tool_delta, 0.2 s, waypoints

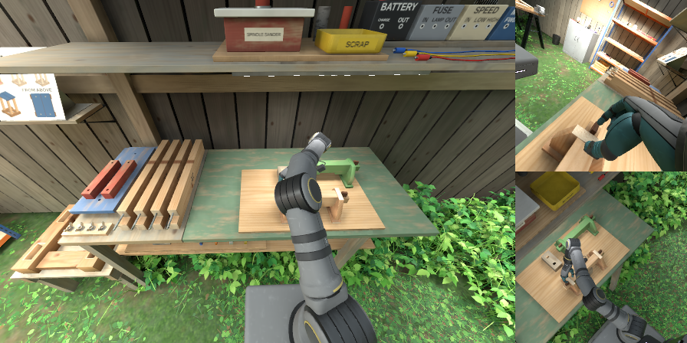R 118 541 467, -1 96 -28, -100 -2 -3, 20, tips 12 17 104, 13 62 105, 5 36 62. Base. Camera 699, 0 69 73, 100 0 0

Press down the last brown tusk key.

R497498510500500500501t500500500i500500500m500500501 B500500500
